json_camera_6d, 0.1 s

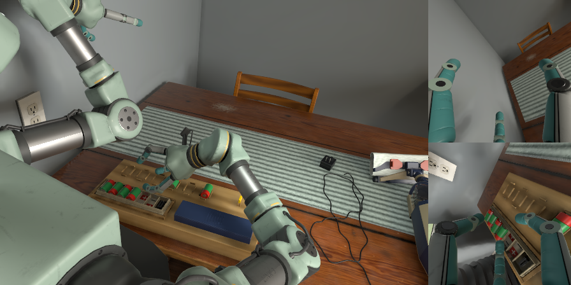R -173 80 870, -82 29 49, 48 82 32, 63, tips 0 -39 147, 34 20 147, -34 20 147. L -269 -331 831, 24 -22 94, 93 33 -16, 142, tips 0 82 147, 71 -41 147, -71 -41 147. Camera 675, 9 -83 -55
{"right": {"position": [-0.173, 0.080, 0.870], "rotation": [0.309, -0.496, 0.812, 0.478, 0.819, 0.318], "gripper": 0.063, "thumb": [0.000, -0.039, 0.147], "index": [0.034, 0.020, 0.147], "middle": [-0.034, 0.020, 0.147]}, "left": {"position": [-0.269, -0.331, 0.831], "rotation": [0.277, -0.918, -0.285, 0.930, 0.331, -0.161], "gripper": 0.142, "thumb": [0.000, 0.082, 0.147], "index": [0.071, -0.041, 0.147], "middle": [-0.071, -0.041, 0.147]}}

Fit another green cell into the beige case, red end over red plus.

{"right": {"position": [-0.134, 0.072, 0.899], "rotation": [0.301, -0.501, 0.811, 0.486, 0.813, 0.321], "gripper": 0.063, "thumb": [0.000, -0.039, 0.147], "index": [0.035, 0.020, 0.146], "middle": [-0.033, 0.020, 0.146]}, "left": {"position": [-0.269, -0.331, 0.831], "rotation": [0.277, -0.917, -0.286, 0.930, 0.331, -0.161], "gripper": 0.142, "thumb": [0.000, 0.082, 0.147], "index": [0.071, -0.041, 0.147], "middle": [-0.071, -0.041, 0.147]}}
